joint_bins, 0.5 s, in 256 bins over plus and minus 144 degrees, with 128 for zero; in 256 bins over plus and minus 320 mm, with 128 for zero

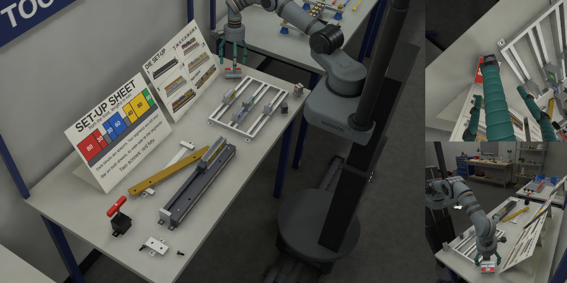R joints 32 -19 69 59 -10 73 46, 631 -136 932, -12 19 -97, -99 -9 11, 111. Torso joints 886. Base. Camera -219 1428 2295, 36 -58 -73, -85 -53 0

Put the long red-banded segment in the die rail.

128 128 129 128 129 126 129 221 128 128 128 128
